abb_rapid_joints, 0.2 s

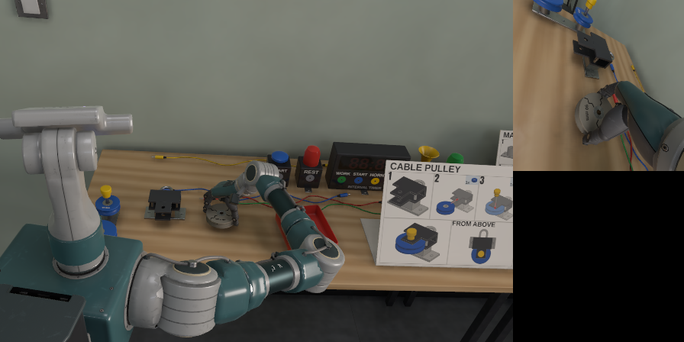R joints 61 46 -64 81 93 -60 -41, 602 -151 831, 0 1 -100, 42 91 1, 87, tips 15 -4 125, 24 99 126, 6 97 125, -10 40 63, -21 39 57. Torso joints 645. Base. Camera -401 -266 1778, 79 2 -61, 11 -99 10
MoveAbsJ [60.9,45.9,-64.3,81.0,93.0,-60.4,-40.9], vmax, fine, tool0;
g_MoveTo 86.8;
Set_thumb [15.1,-3.6,125.1];
Set_index [23.8,99.0,126.1];
Set_middle [6.0,97.4,125.3];
Set_ring [-9.7,40.2,63.1];
Set_little [-21.0,39.3,56.9];
Set_torso [645.1];
Set_base [0.0,0.0,0.0];

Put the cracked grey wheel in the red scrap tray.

MoveAbsJ [62.4,47.8,-62.9,81.9,94.0,-62.8,-40.0], vmax, fine, tool0;
g_MoveTo 70.9;
Set_thumb [15.1,9.4,126.1];
Set_index [22.7,93.1,127.1];
Set_middle [6.0,88.9,125.3];
Set_ring [-10.0,41.2,61.6];
Set_little [-20.8,39.8,55.8];
